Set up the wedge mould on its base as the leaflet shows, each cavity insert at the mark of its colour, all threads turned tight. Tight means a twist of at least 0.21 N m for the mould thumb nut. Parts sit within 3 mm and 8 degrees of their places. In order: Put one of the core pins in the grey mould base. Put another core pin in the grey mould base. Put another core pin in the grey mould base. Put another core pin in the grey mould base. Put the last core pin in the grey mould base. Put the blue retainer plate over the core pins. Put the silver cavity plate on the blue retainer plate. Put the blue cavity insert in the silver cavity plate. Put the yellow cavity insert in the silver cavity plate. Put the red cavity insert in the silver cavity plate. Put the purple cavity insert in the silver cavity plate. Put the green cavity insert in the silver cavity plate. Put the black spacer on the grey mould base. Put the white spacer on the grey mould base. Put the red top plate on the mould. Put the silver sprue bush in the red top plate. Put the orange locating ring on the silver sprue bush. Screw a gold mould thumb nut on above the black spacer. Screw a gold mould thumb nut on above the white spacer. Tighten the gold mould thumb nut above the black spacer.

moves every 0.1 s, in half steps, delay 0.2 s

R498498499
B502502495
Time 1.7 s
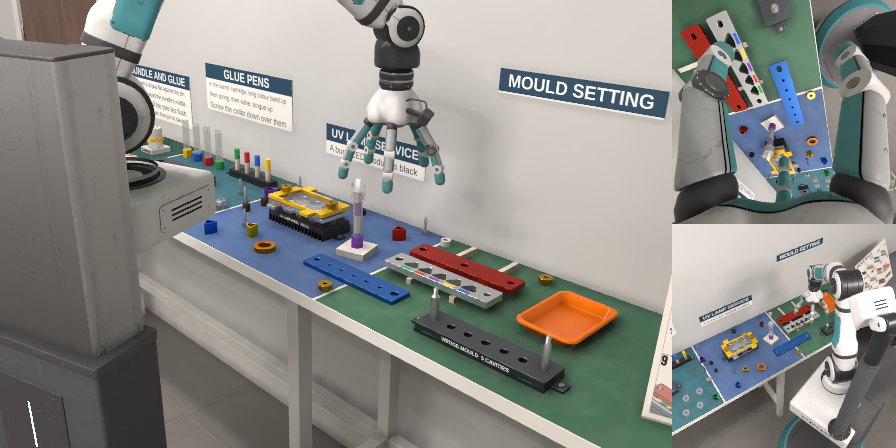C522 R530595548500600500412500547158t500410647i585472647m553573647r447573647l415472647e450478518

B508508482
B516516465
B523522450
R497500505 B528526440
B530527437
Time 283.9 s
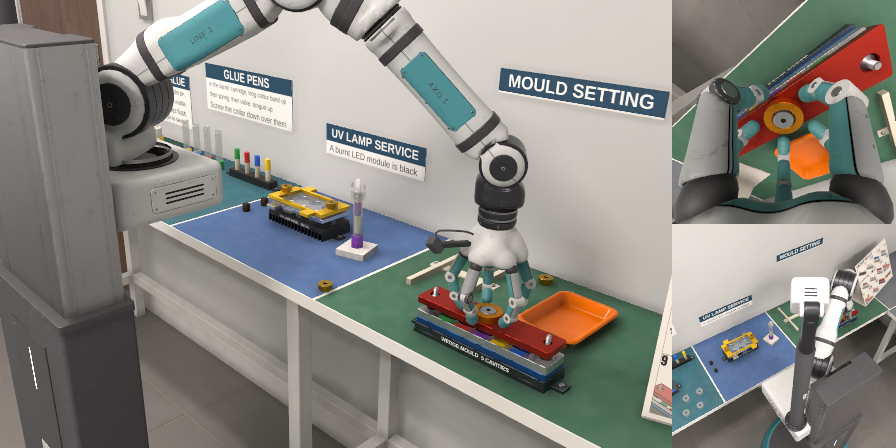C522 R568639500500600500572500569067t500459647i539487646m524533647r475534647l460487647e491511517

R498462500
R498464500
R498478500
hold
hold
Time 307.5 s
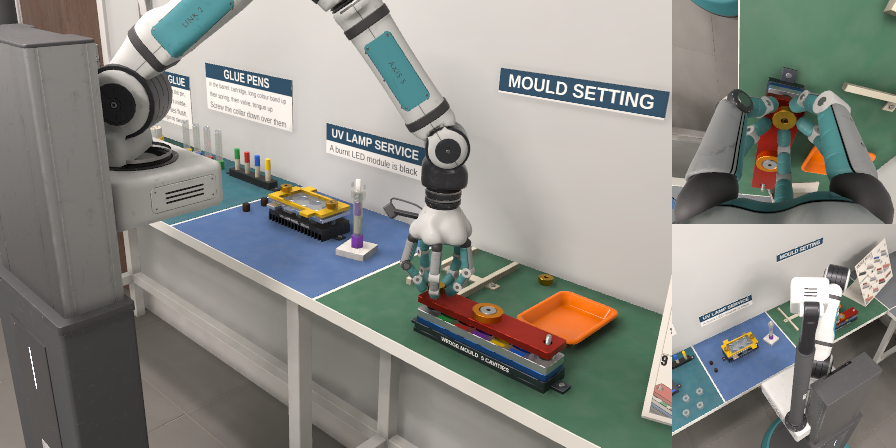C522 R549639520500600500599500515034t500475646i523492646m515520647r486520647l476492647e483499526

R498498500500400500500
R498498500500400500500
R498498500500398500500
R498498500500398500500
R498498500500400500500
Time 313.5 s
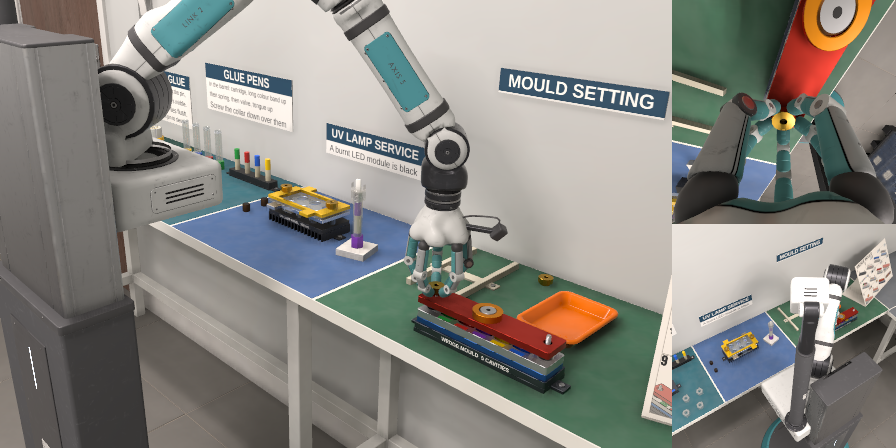C522 R549639520500600500403500475027t500479647i519493646m512517647r487517647l479493647e483499526

R496498499500414500500t500499500i501499500m501501500
R496498499500402500500t500497500i503499500m502502500r499502500l497499500
R498498500500400500500
R498498500500400500500l498500500
R498498500500400498500r499502499
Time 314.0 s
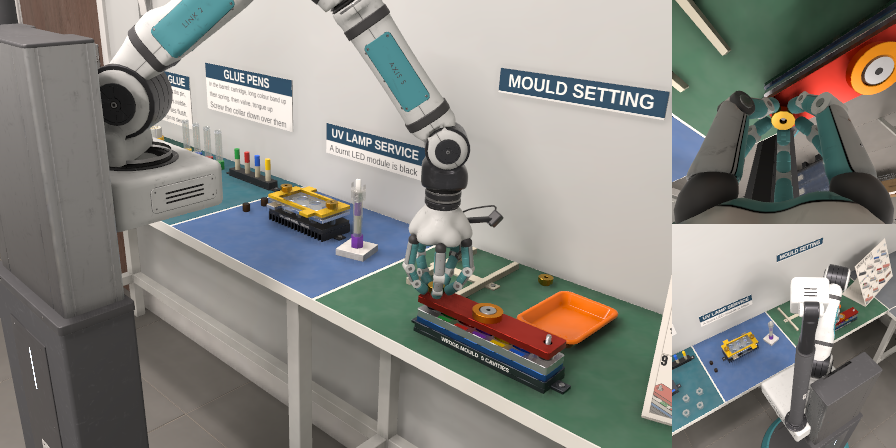C522 R549639520500600500448500415032t500476647i522492646m514519647r486519648l476492647e483499526

R498498500500398498500m500501500r500501499
R498498500500396500500
R498498500500394500500l501500500
R498498500500394500500
R496498499500394500500
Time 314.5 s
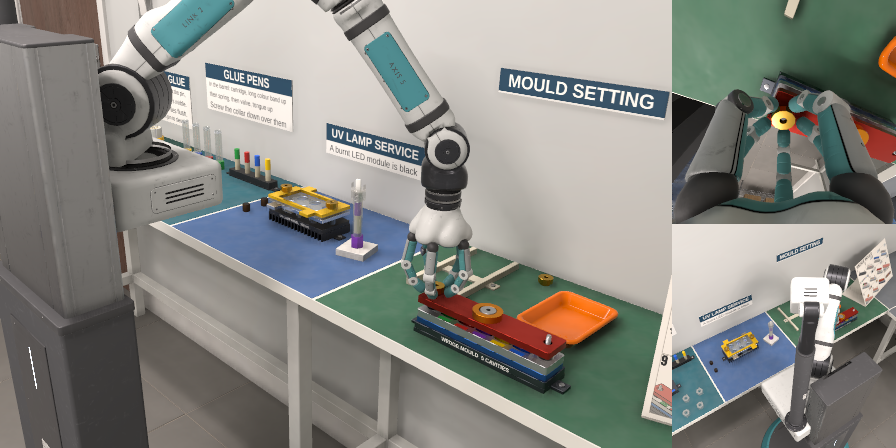C522 R549639520500600500542500409034t500475647i523492646m515520647r485520647l476493647e483499526

R496498499500394500500
R498498500500394500500
R498498500500394500500
R498498500500394500500
R498498500500394500500
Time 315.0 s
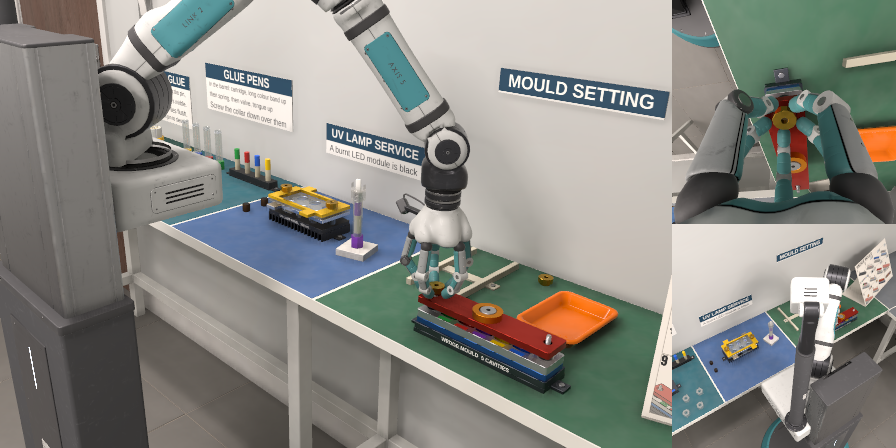C522 R549639520500600500597500478034t500475647i523492646m515520647r485520647l476493647e483499526

R498498500500394500500
R498498500500396500500
R498498500500396500500
R498498502500398500500
R498498502500400498500
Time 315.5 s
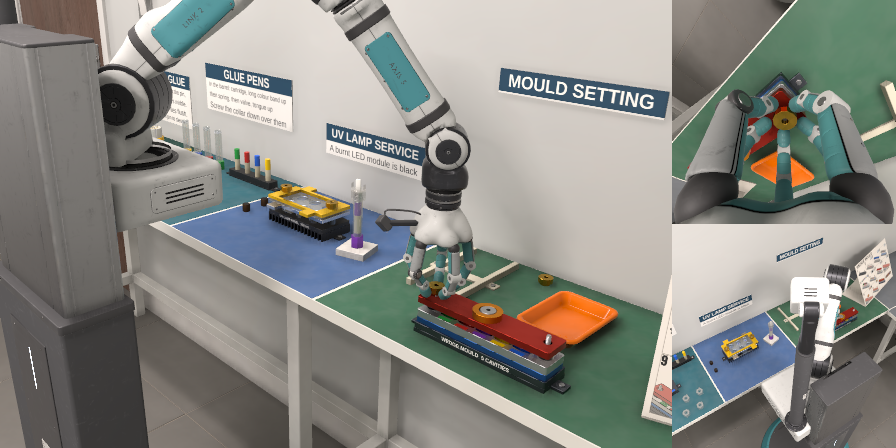C522 R549639520499600500564500577034t500475647i523492646m515520647r485520647l477493647e483499526

R496498499500400498500
R496498497498398500500
R498498500498398500500
R498498502500400500500
R498498500500400500500
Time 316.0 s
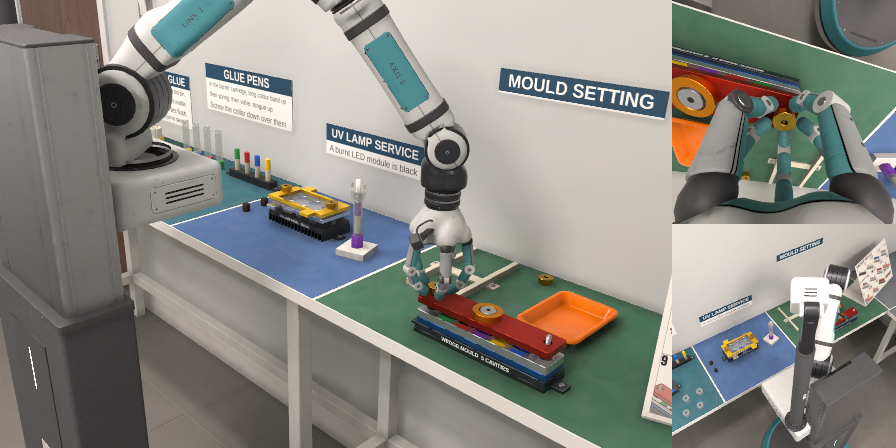C522 R549639520500600500482500598034t500475647i523492646m515520647r485520647l477493647e483499526

R498498500500400500500
R498498500500400500500
R498498500500412500500
R498498500500450500500
hold
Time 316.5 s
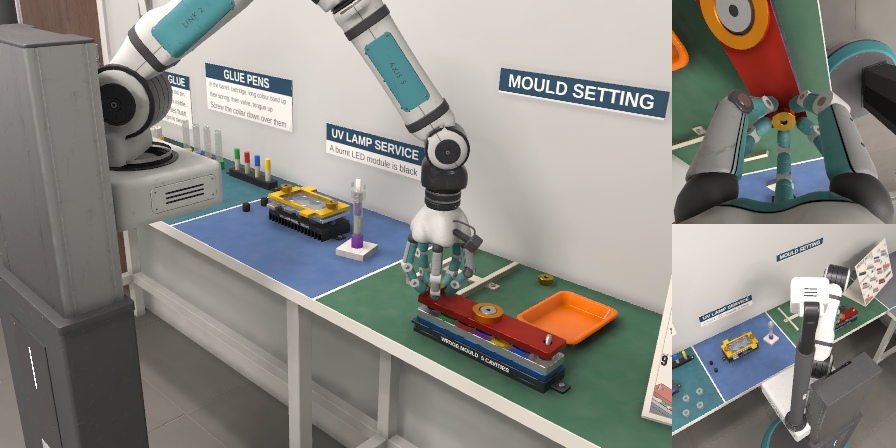C522 R549639520500600500407500537034t500475647i523492646m515520647r485520647l477493647e483499526

hold
R496498499500512498500t500501500m499499500r501499500l502500500
R496498499500524498500t500505500i497502501m497496500r503496500l505501500
R498496500500528500500l506502500
R498496500500532500500t500506500i496502500m497495500r503496500l506502499
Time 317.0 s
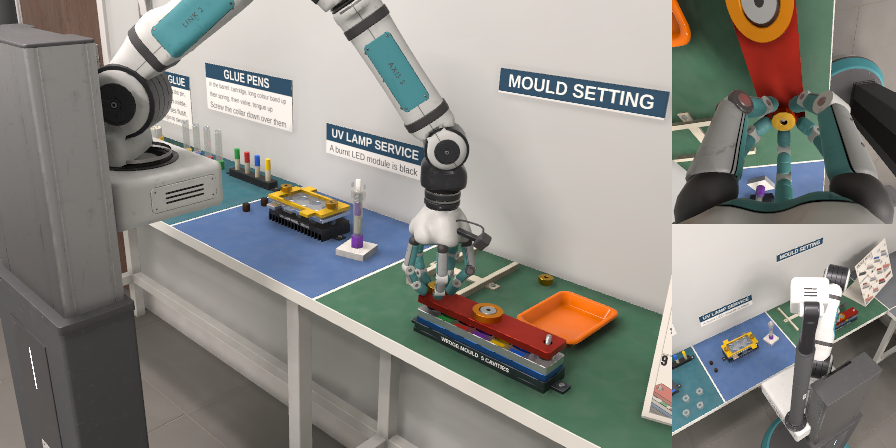C522 R549639520500600500408500539031t500477647i523492646m514519647r486519647l478493647e483499526

R498498500500558500500t500501500i494502500m497495500r500499500l501500499
R498498500500586500500t500500499i496501499m499499499r500499499
R498500500500598500500t500505497i495502497m496495496r504494496l508502496
R498500500500600500500t500509496i491503494m493492494r507489494l514504494
R498498500500600500500t500511495i488504493m491489493r508487493l516505492
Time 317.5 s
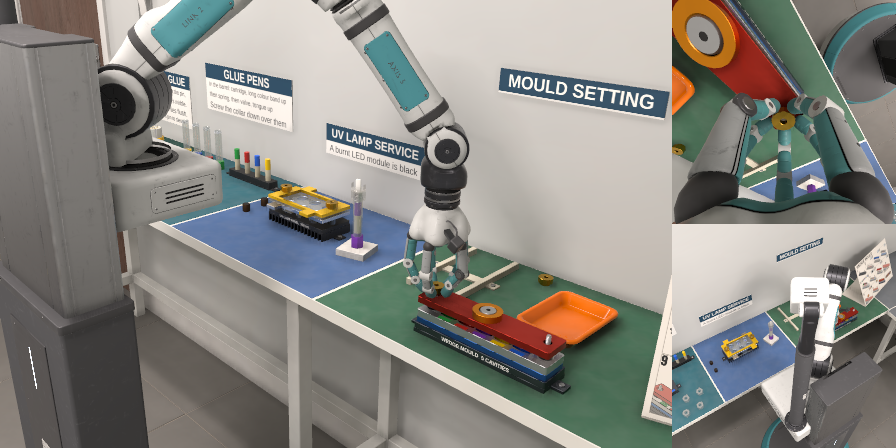C522 R549639520500600500449500586027t500479647i519494647m512516647r488518647l479494647e483499527

R498498500500602498500l515504493
R498498500500602498500
R498498498500600500500r506487494
R498498498500602500500
R498498500500604500500
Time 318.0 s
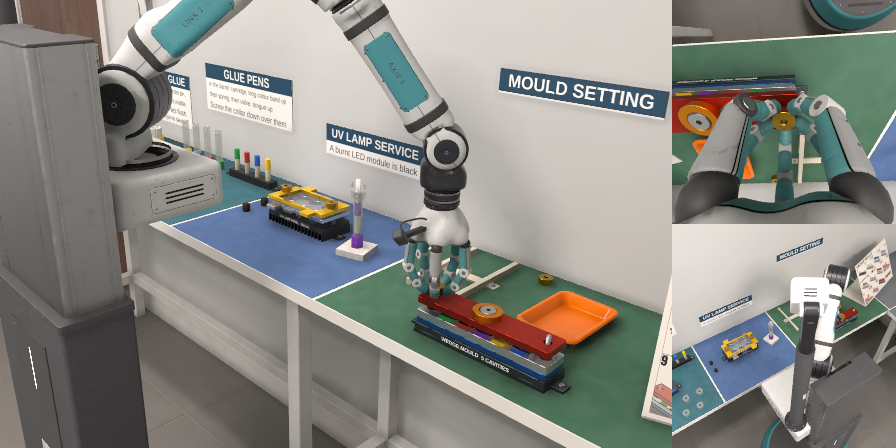C522 R549639520500600500532500595025t500480647i519494646m512516647r489518647l481494647e483499527

R498498498500606500500
R498498498500606500500
R498498498500606500500
R498498498500606500500
R498498498500606498500
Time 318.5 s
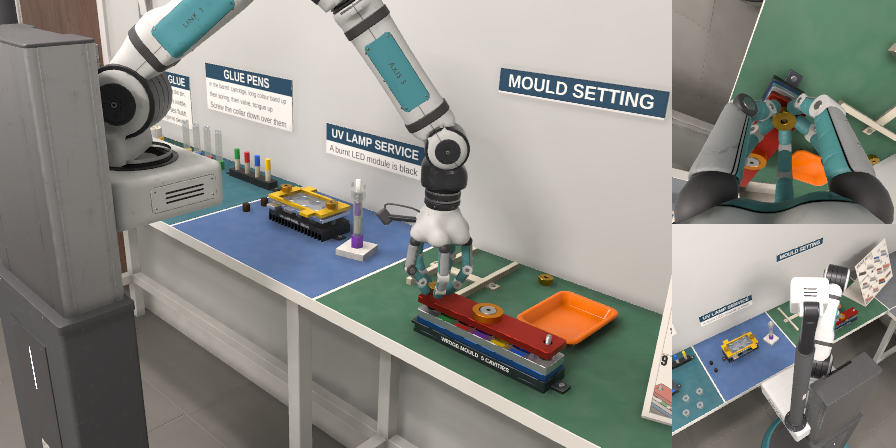C522 R549639520499600500599501515024t500480647i519494647m513516647r489518647l481494647e483499527

R498498498500606498500i488504494m490490493r505487493l513505493
R498498498500606500500
R498498498500606500500
R498498498500606500500
R498498498500606500500
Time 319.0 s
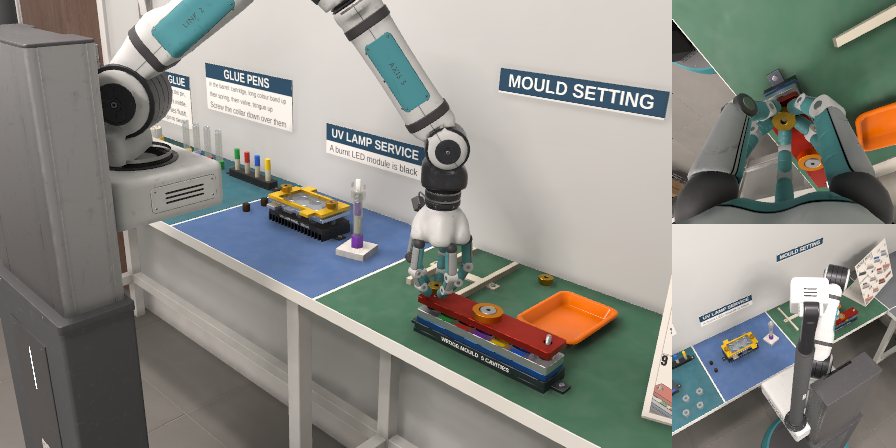C522 R549639520500600500565500424024t500480647i519494647m512516647r489517647l481494647e483499527

R496498497500606498500
R496498497500606498500
R496498497500604500500
R496498497500602500500
R496498497500600500500
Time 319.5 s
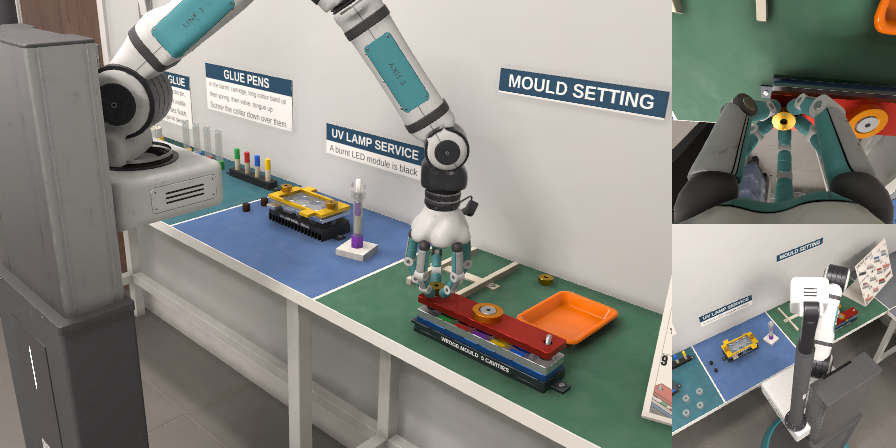C522 R549639520500600500480500402024t500480647i519494647m512516647r489517647l481494647e483499526

R496498497500600500500
R496498499500602500500
R496498499500602500500
R496498499500584500500
R498498500500546500500r505486493
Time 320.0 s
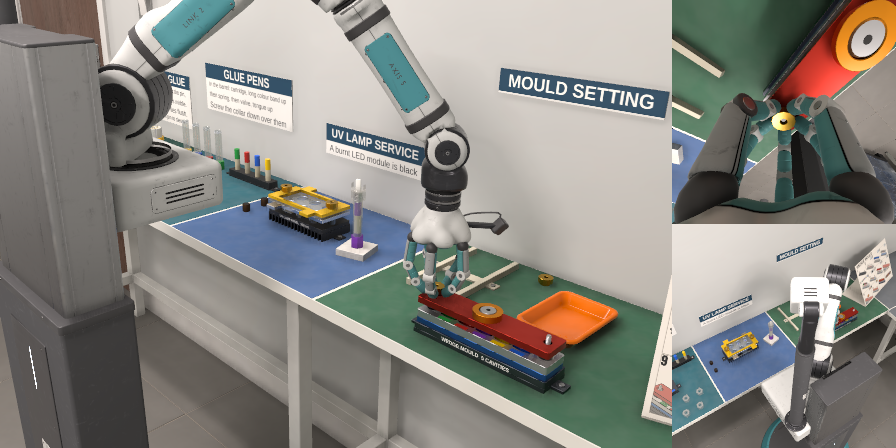C522 R549639520500600500405500469024t500480647i519494646m512516647r489517647l481494647e483499526

Rt500508496i490504495m492492494r504488494l512505494
Rt500507497i492503496m493493495r503489495l510505495
hold
R496498499498496500500t500504498i495501497m496496497r502493497l506503497
R496498499498484500500t500501500i499500500m499499500r501499500l501500500
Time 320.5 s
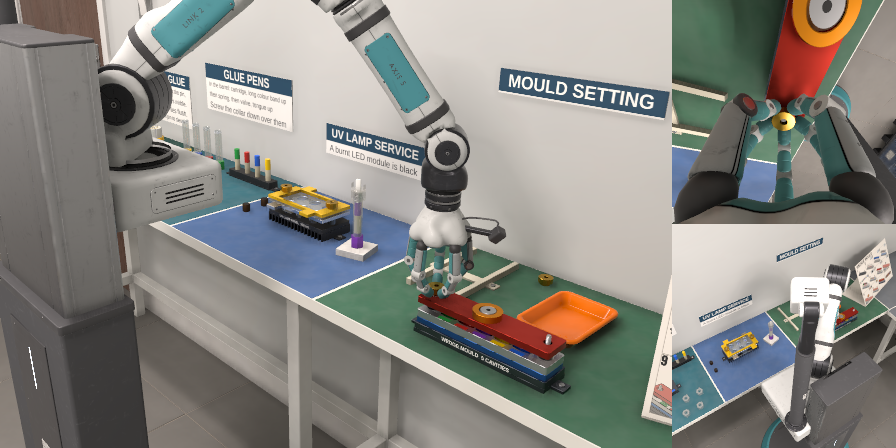C522 R549639520500600500401500489025t500480647i519494647m512516647r488517647l480494647e483499526

R498498500500476500500t500499500i501500500m501500500r500501500l500500499
R498498500500474500500m501500500l500501500
R498498500500460500500t500499499i501500499m501500499r500501499l499501499
R498498500500430500500i501499500m501501500
R498498500500408500500t500496500i503498500m502503500r498503500l497500500
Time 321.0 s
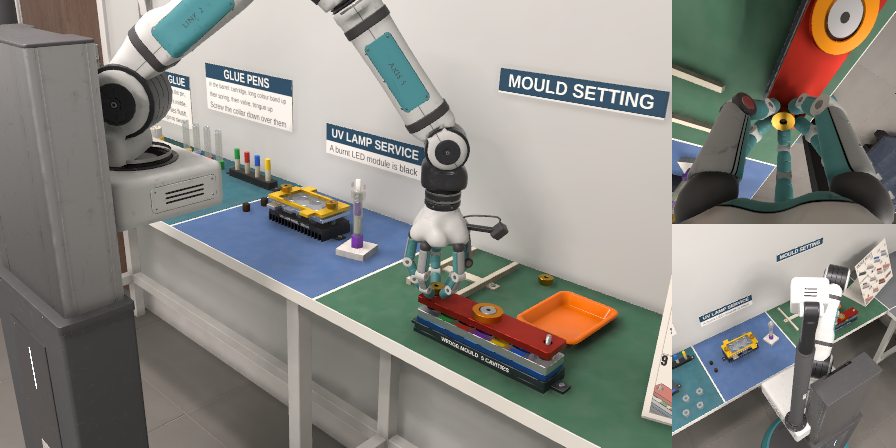C522 R549639520500600500406500465028t500478647i521494647m512517647r487518647l479492648e483499526

R496498499500400500500t500497500m502503500l496499500
R496498499500398500500i502499500l497499500
R498498500500398500500m501501500l499500500
R498498500500398500500r500500499
R498498500502398500500
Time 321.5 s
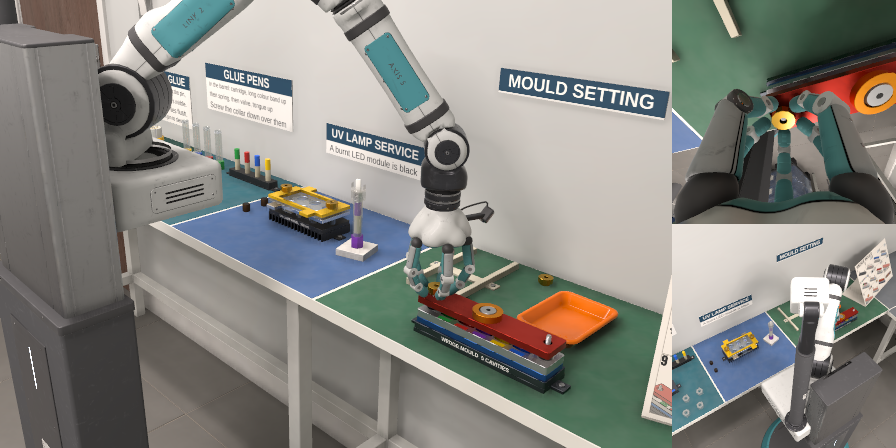C522 R549639520500600500463500407035t500475647i523492647m515520647r485521647l475492647e483499526

R498498500502400500500r500499500
R498498500500400500500l501500499
R498498500500398500500
R498498500500398500500
R498498500500398500500
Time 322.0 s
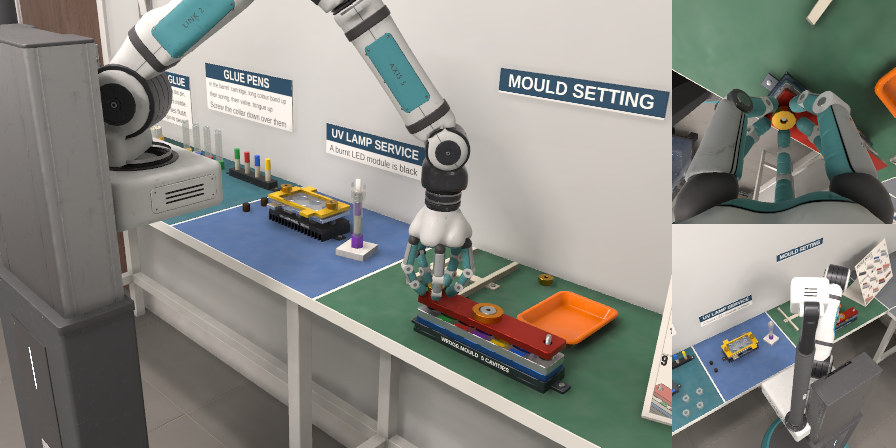C522 R549639520499600500563500423034t500475647i523492647m515520647r485520647l476492647e483499526

R498498500500398500500
R498498500500398500500
R498498500500426500500
R498498500500468500500
R496498499500492500500
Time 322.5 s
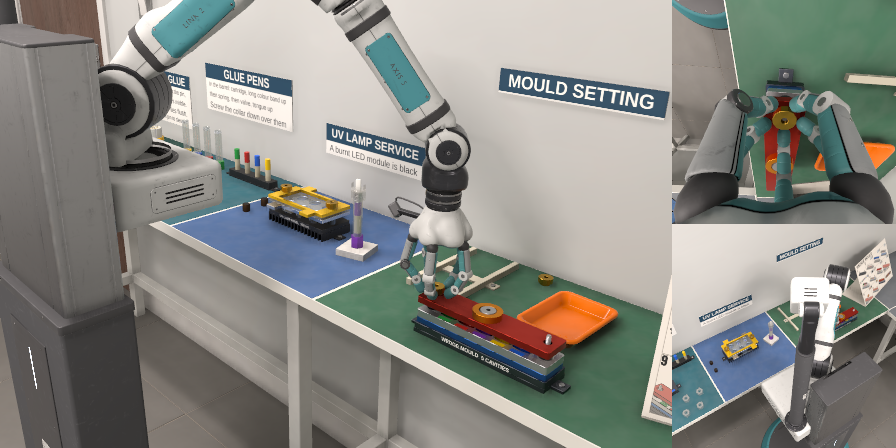C522 R549639520499600500600501500034t500475647i523492647m515520647r485520647l476492646e483499526

hold
Rm499499500r501499500
R498498500500508498500t500504500i496501500m497496500r503496500l503501500
R498498500500520498500t500505500i495502500m497495500r503495500l504501500
R498498500500526500500t500505500m497495500r504495500l504501500
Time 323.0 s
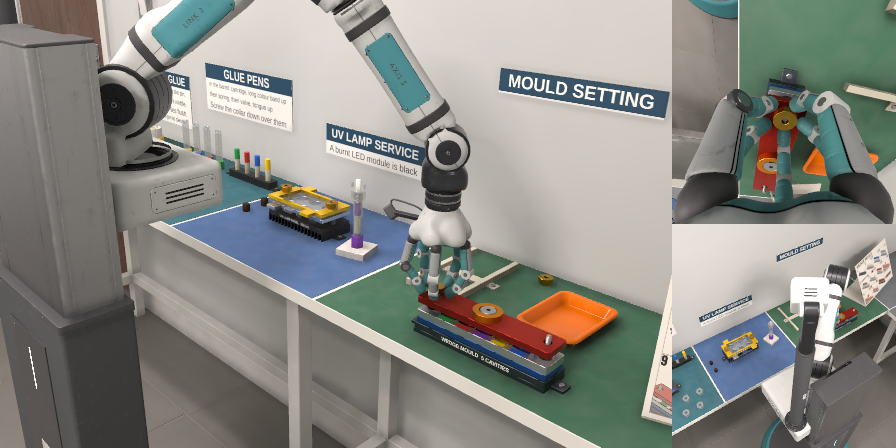C522 R549639520500600500600500502032t500475647i523493647m514519647r486519647l477493646e483499526

R498498500500528500500t500505500i500500499m499499499r504495499l504501500
R498498500500546500500t500500499r501499499l504501500
R498498500500576500500t500503498i496502498m496496498r503496498l502501499
R498498500500596500500t500506497i491504497m493492496r505492496l506502497
R498498500500602500500t500510496i486505495m491489494r507488494l510503495
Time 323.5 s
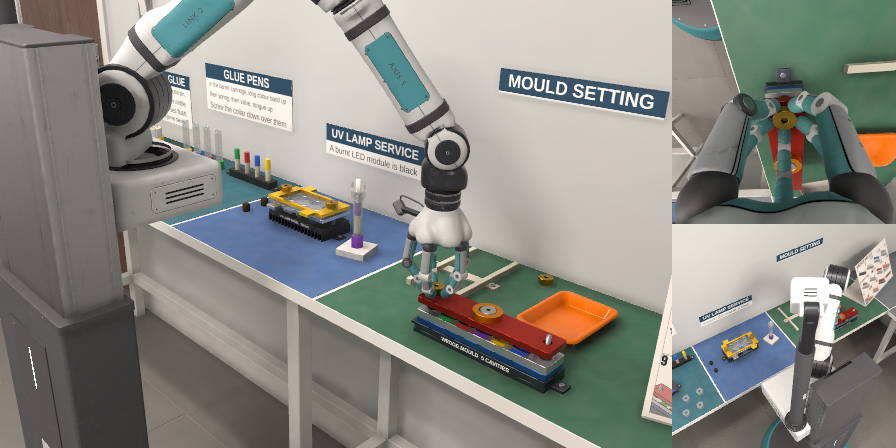C522 R549639520500600500595500468027t500478647i522492647m514518647r489517648l481494647e483499526

R498498500500602500500t500511495i486506493m491488493r508488492l512503493
R498498500500602498500t500510495m492488493
R498498500500602498500
R498498500500602500500
R498498500500602500500
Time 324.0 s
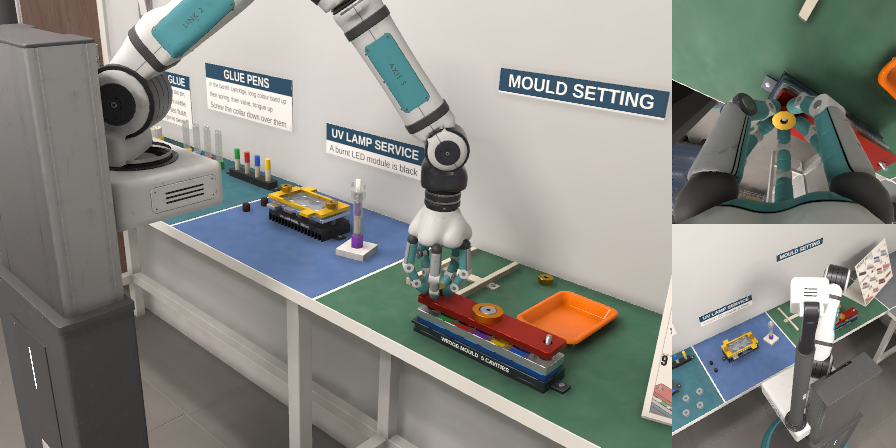C522 R549639520500600500519500402024t500479647i519493647m512516647r489515647l481494646e483499526

R498498500500602500500
R498498500500602500500m494488493r508488493
R498498498500602500500
R498498498500602500500
R498498498500602500500
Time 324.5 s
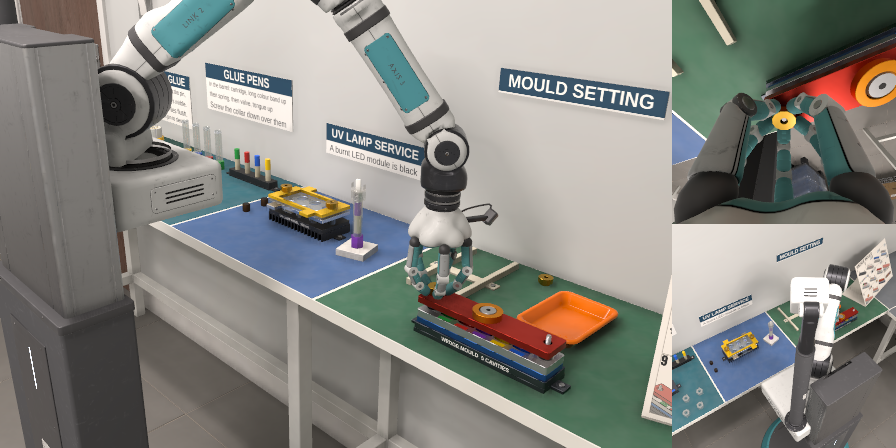C522 R549639520500600500429500429024t500479647i519493647m512516647r488515647l481494646e483499526

R498498498500598500500
R498498498500564500500
hold
Ri488505494m495488494
hold
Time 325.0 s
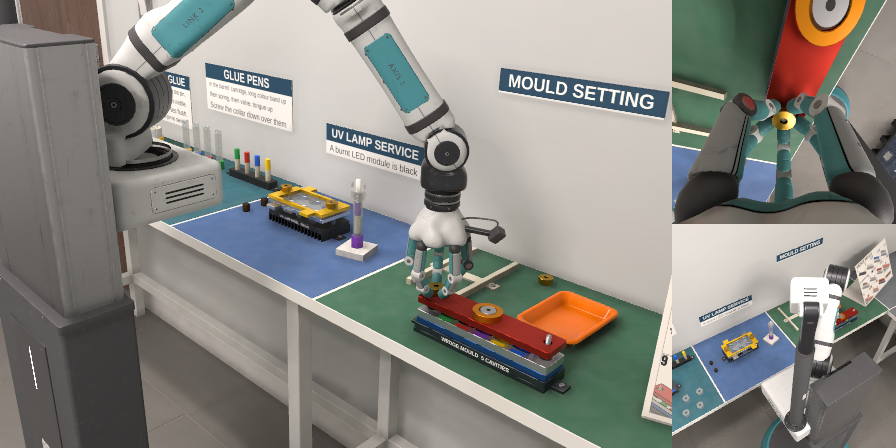C522 R549639520500600501401500489024t500479647i519493647m512516647r488515647l481494646e483499526

Rt500508496i490504495m496490495r507491494l510502495
Rt500503498i496502498m498496498r503496498l504501498
Rt500499500i501500500m500501500r500501500l499500500
hold
R498498498t500499500i501500500m501500500r500501500
Ri501500500m501500500l500500499
Rt500497500i503499500m502502500r499502500l498499500
Rt500494500i506498500m505505500r496506499l494497500
Rt500495500i505499500r495507499l493497500
Rm503503500r497504499l496498500
Rl499500500
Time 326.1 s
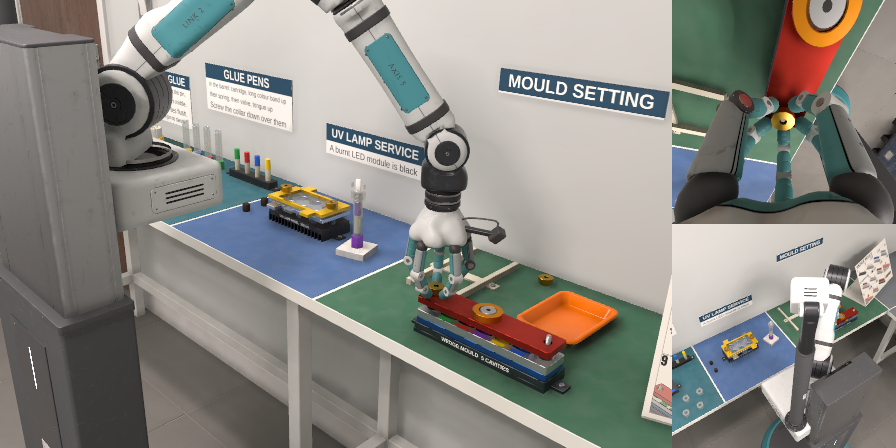C522 R549639520500600500401500488035t500473647i524491647m515520647r485520647l475492646e483499526

hold
R498496500r501500500
R498490500l501500500
R498480500
R498466502
R498454500
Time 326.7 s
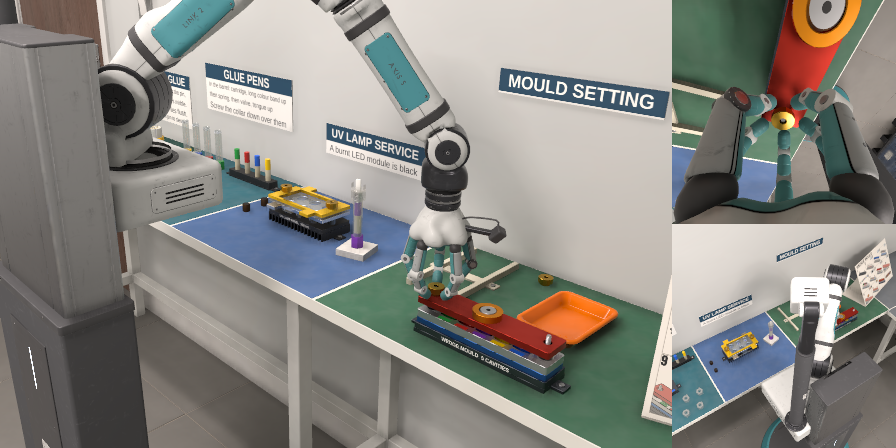C522 R549638520500600500401500488040t500472647i526491647m517522647r484523646l473491646e482498526

R496452499
R496456499
R498472500
hold
hold
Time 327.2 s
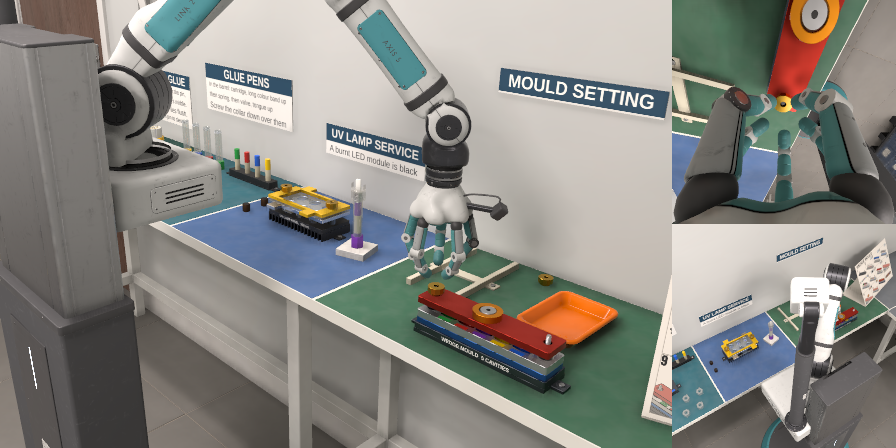C522 R549627520500600500401500488040t500472647i526491647m517522647r484523646l473491646e477493527

hold
hold
B500497500
B500486500
B500471500
R503500494 B500458500
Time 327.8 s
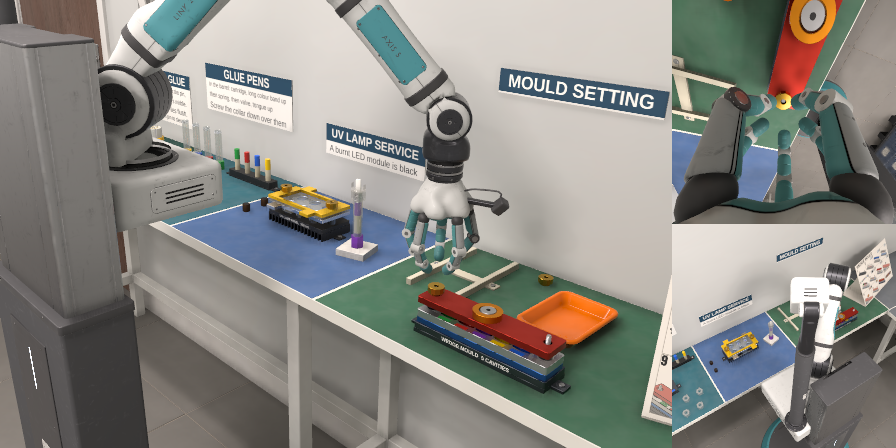C522 R549627519500600500401500488040t500472647i526491647m517522647r484523646l473491646e478493525

B500453500
B500456500
B500465500
B500480500
hold
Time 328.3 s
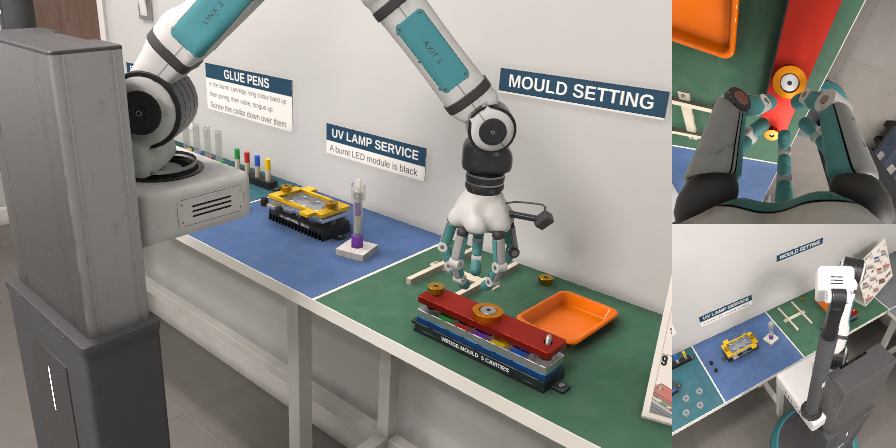C522 R564627504500600501401500488040t500472647i526491647m517522647r484523646l473491646e491493511

hold
hold
hold
hold
hold
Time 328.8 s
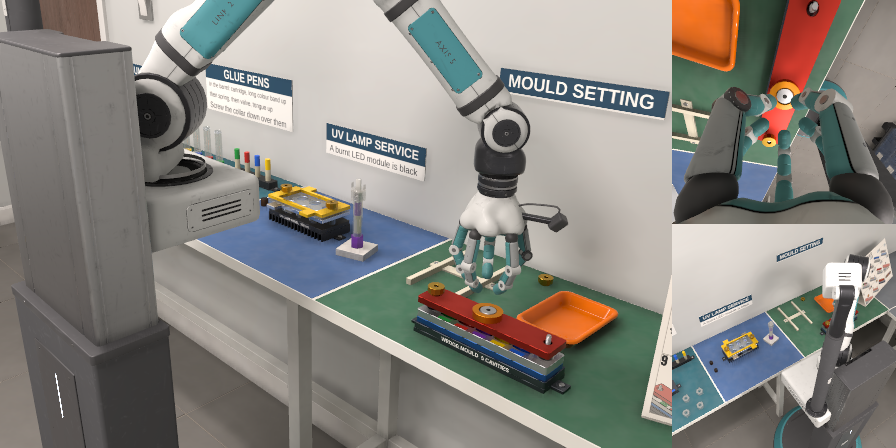C522 R567626501500600500401500488040t500472647i526491647m517522647r484523646l473491646e495493508

hold
hold
R512500522500474500500t500499500i501500500m500501500r499500500l499500500
R527504543500446502500t500496500i505499500m502504500r497503500l496499500
R534508552500430502500t500493500i508498500m504506500r495506500l493498500
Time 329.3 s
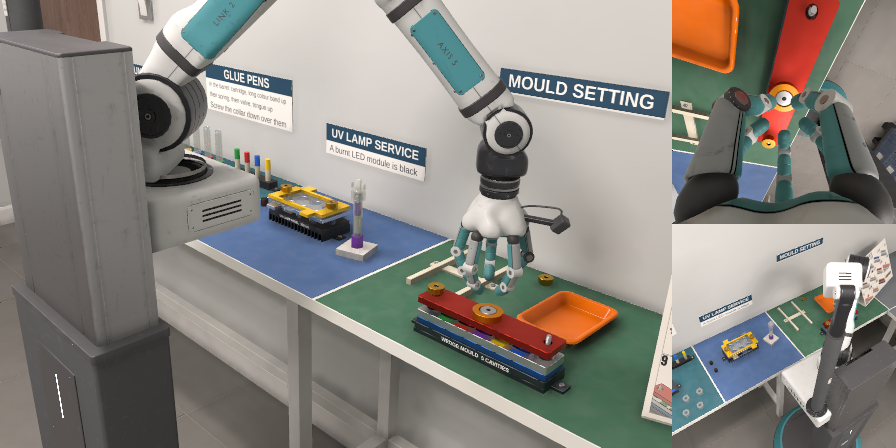C522 R567627501500600500401500486040t500472647i526491647m517522647r484523646l473491646e496494509

R534508552500422502500
R532506550498418502500t500496500
R528504548498416500500
R527504545500416500500
R525504543500418500500
